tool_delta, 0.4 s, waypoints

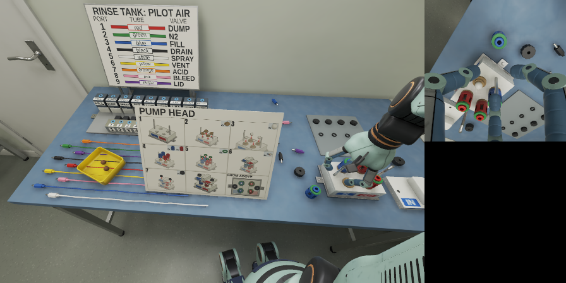R 373 459 240, 1 100 1, -11 0 99, 47, tips 0 -31 146, 27 16 147, -28 15 146. Base. Head -10 53. Camera 610, 0 80 60, 100 0 0

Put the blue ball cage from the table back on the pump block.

R533491558500501479501t500500500i501500500m500500500 B500500500
